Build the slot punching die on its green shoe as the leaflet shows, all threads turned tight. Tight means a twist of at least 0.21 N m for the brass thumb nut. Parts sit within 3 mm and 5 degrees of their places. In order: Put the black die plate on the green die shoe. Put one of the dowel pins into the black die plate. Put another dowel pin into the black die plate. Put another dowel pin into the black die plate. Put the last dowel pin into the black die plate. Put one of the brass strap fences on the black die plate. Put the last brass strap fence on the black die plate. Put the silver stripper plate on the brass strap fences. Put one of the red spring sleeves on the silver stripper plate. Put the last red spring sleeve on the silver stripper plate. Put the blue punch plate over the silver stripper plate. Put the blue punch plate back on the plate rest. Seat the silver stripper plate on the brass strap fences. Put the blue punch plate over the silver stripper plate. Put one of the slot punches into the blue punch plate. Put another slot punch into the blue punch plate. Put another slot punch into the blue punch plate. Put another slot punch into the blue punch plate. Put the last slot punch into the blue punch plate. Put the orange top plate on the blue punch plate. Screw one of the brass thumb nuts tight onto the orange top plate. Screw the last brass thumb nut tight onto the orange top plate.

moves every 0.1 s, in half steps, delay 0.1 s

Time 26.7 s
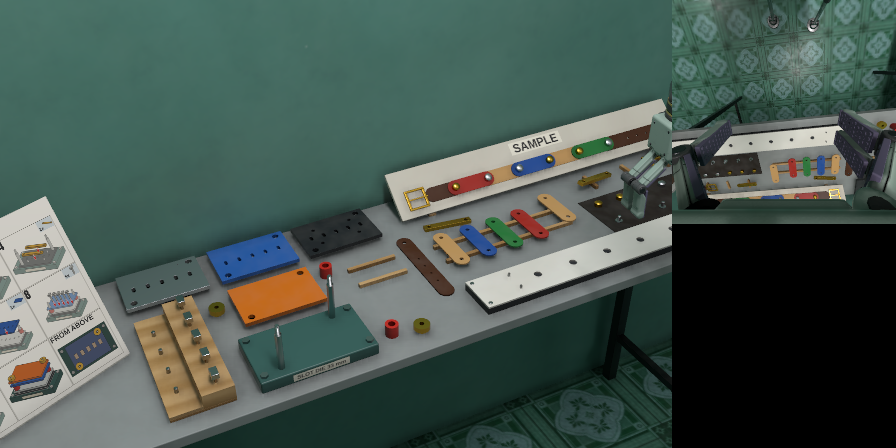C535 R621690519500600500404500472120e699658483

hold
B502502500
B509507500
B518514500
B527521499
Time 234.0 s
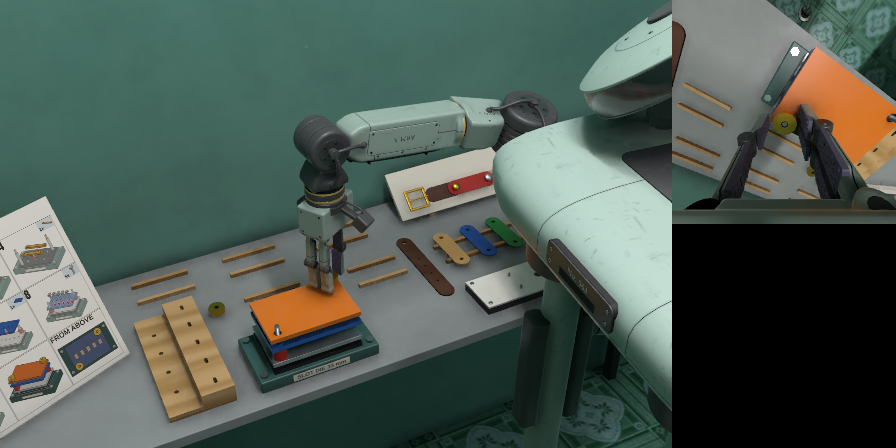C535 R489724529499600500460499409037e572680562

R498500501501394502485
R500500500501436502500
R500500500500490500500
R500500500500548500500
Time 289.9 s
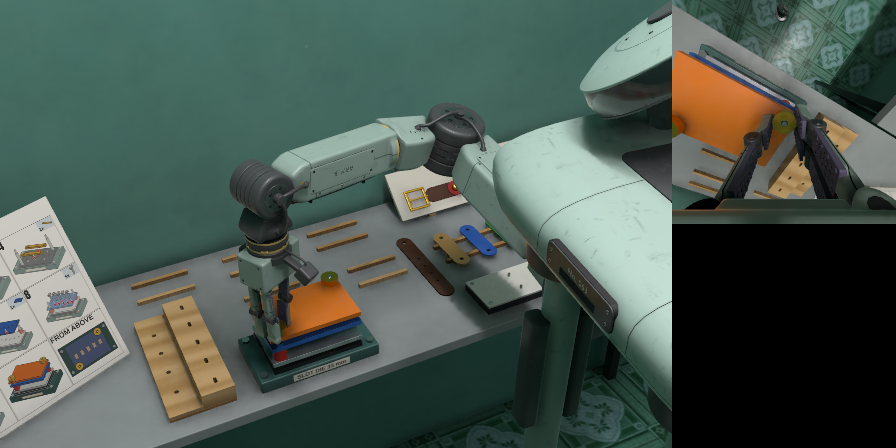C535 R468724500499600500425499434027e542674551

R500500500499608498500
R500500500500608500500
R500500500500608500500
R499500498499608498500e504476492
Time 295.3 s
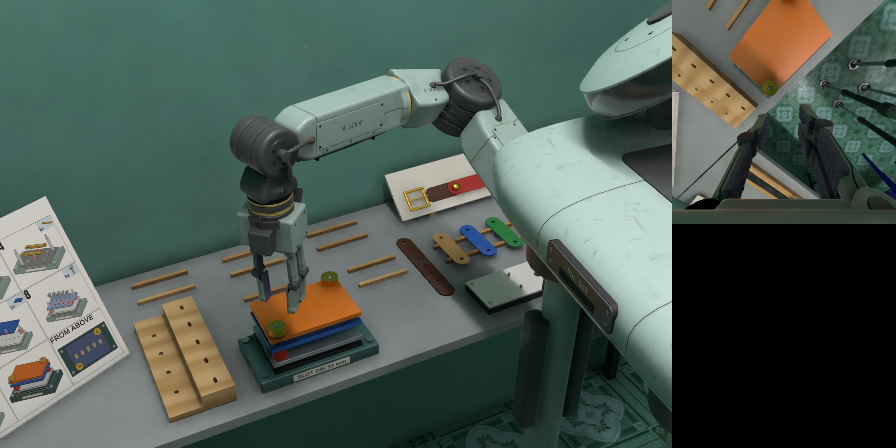C535 R471702490500600500593500464038e544653543

hold
hold
hold
hold
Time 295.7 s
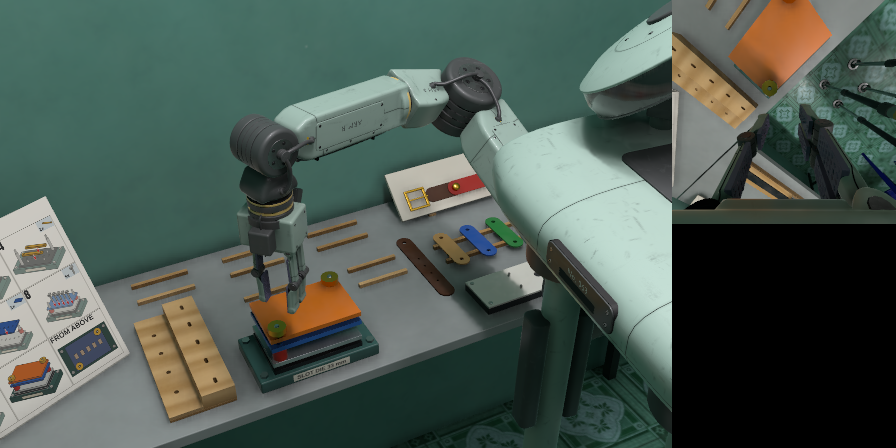C535 R471702490500600500593500464038e544653543

hold
hold
hold
hold
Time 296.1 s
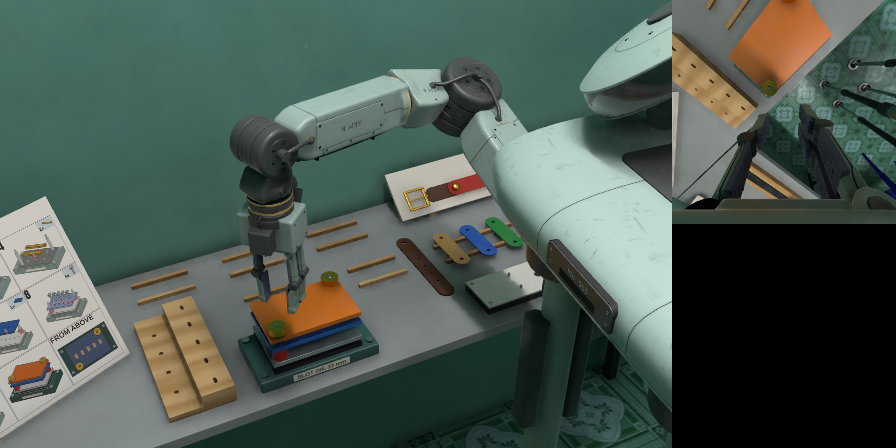C535 R471702490500600500593500464038e544653543

done
